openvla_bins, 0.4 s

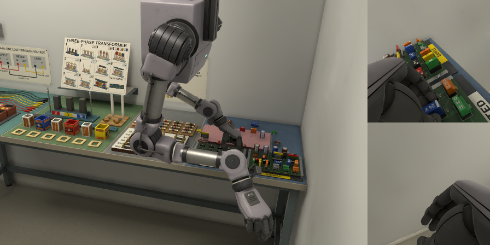R 225 327 1051, 8 94 34, 44 28 -86, 17, tips 15 31 124, 22 63 125, 5 62 125, -11 40 66, -27 38 59. L 220 137 1648, -3 97 23, -96 -9 26, 19, tips 15 -31 123, 22 -65 125, 5 -64 125, -12 -42 57, -28 -40 52. Base. Camera 844, 3 -91 -42

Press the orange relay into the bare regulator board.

128 128 128 128 128 128 44 128 128 128 128 128 128 128 128 128 128 128 128 128 128 128 128 124 126 128 128 128 61 128 128 129 127 129 129 128 129 129 128 129 132 128 129 131 128 128 128
